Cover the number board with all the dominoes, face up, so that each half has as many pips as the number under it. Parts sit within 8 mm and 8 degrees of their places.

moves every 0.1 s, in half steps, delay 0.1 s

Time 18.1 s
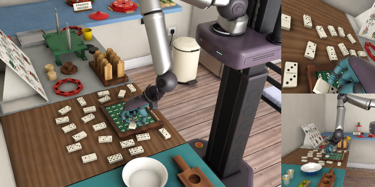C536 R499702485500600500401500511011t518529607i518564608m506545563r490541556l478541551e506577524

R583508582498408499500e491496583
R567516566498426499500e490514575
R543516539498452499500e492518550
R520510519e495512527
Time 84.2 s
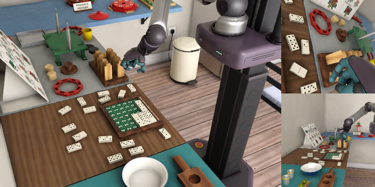C536 R497683548514596522407506535017t517524607i517569607m506543574r490540566l479539560e531595609

R473550495485488508500
R452586492476480514500
R441606490470478517500
R441606490469478516500e538582526
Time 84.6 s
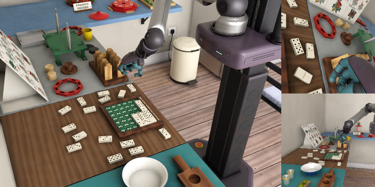C536 R492690547509598516405504530017t517524607i517569607m506543574r490540566l479539560e532599610

R452588492473482514500e536574522
R471554494482488509500e528552516
hold
hold
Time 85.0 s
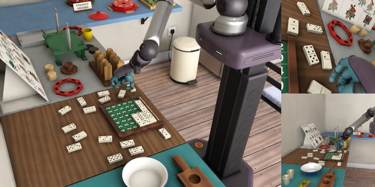C536 R483706545501600501402501518017t517524607i517569607m506543574r490540566l479539560e537610614

hold
hold
R501480498499500502500
R504460501
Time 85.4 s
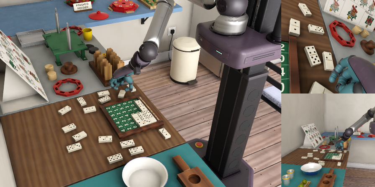C536 R483707545500600500402500517017t517524607i517569607m506543574r490540566l479539560e538611614

R516444503507504498500e499460504
R532438506515512494500
R552428507526518488500
R563414508531524484500
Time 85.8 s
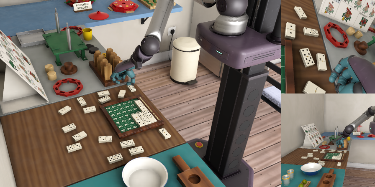C536 R486698546502600505402501521017t517524607i517569607m506543574r490540566l479539560e538606615

R563416508531522484500e462442471
R553430508526518485500e470458473
R535456505516512490500e483480483
R517478504
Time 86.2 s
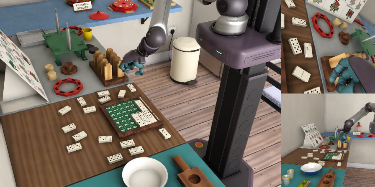C536 R496685548512597520406504533017t517524607i517569607m506543574r490540566l479539560e532596610

hold
hold
hold
R488524495495494503500
R472552493488488505500
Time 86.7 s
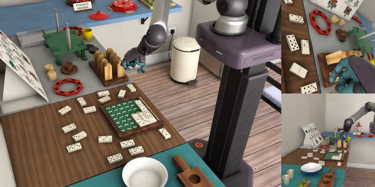C536 R497683548513597522406505535017t517524607i517569607m506543574r490540566l479539560e531595609

R451588490477482512500
R438606490470478517500
R440604491469478516500e538580526
R451586490473480514500e536574522
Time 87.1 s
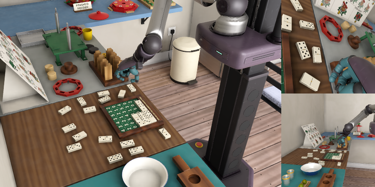C536 R488698546505599510403503525017t517524607i517569607m506543574r490540566l479539560e532601611

R471554494e529552519
R487526497e512524507
hold
R501500498499500502500
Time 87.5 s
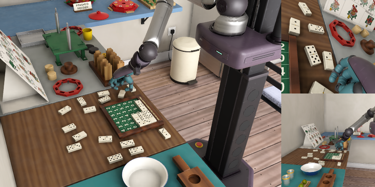C536 R483707545501600501402500518017t517524607i517569607m506543574r490540566l479539560e537611614

hold
hold
R502510501
R502522501499500502500
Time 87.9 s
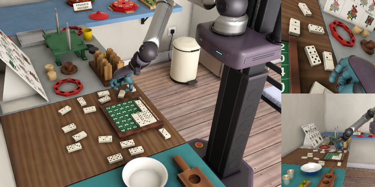C536 R483708545500600500402500518017t517524607i517569607m506543574r490540566l479539560e537611614

R500528500
R501524498
R501514498
Rt501505500i501495501
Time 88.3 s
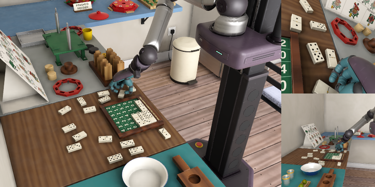C536 R482712545500600500402500518017t517524607i517569607m506543574r490540566l479539560e537614613

hold
R501500498i501495500
Rt500502500i500494500
Rt500499499i500498499
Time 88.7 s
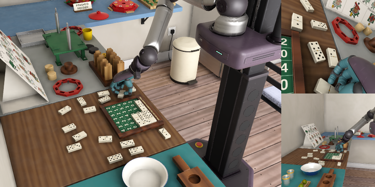C536 R483712545500600500402500518011t518528607i518564608m506543574r490540566l479539560e537615613

Rt500502498i501496498m500500498r500500499l500500498
Rt500505497i501495497m500500497r500500497
Rm500500497l501500497
R501494498m500500497r500500497
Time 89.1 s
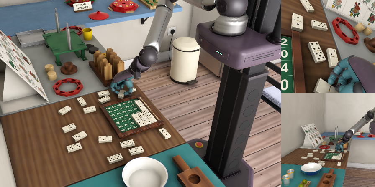C536 R483712545500600500402500518011t518528607i518564608m506543572r490540564l479539558e537615613

R501478498i501494497m500500497r500500497l501501497e502486504
R502456494498498499500m500500497e502472504
R507444472500490497500m500500497r500500497l500500498e491464498
R516444440500480500500m500500497l500500498e478466489
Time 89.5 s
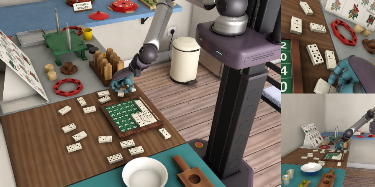C536 R483710544500600500402500518010t518528607i518564608m506543568r490540561l479540555e537613614

R529462399500466500500m500500497r500501497l500500498e456486466
R535480370500458500500e438502449
R540494351500450500500m500501498r500501498l500501498e427514432
R542498345500448500500e425520422
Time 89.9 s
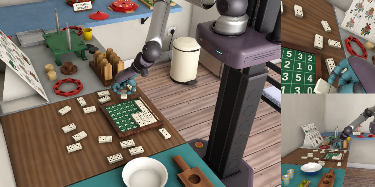C536 R487702527500600500400500498010t518529607i518564608m506544565r490541558l479540553e531609609

R542498345500448500500e423516411
R543500351500450500500m500501499r499501499l500501499e429518404
R538508370500456500500e441520412
R532518396499466502500
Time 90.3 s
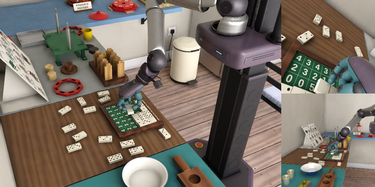C536 R494702501501600500405501468011t518529607i518564608m506545563r490542556l478541551e518612594

R518516437497480500500
R510508472497490500500
hold
R502500501
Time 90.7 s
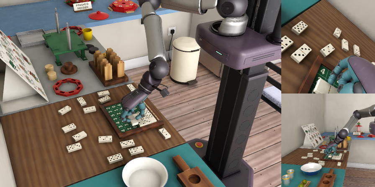C536 R497705490500600500410500456011t518529607i518564608m506545563r490542556l478542551e512615585

hold
hold
R502510501
R503518503502500501500
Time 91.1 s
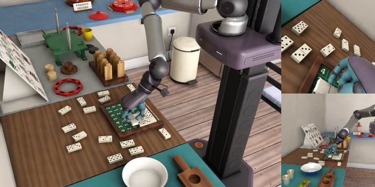C536 R497705490500600500410500456011t518529607i518564608m506545563r490542556l478542551e512615585

R506522502
R509516502
hold
R506504499t500503499i501495498r500501500
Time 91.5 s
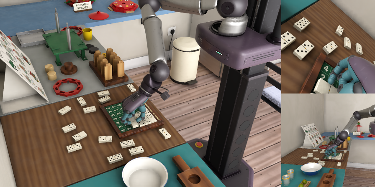C536 R498708490500600500410500456011t518529607i518564608m506545563r490542556l478542551e512617584

R504500498t500501499i500498499
Rt500499500i500501500r500499500
Rt500497501i500503500r500499500
Rt500497501i500503500
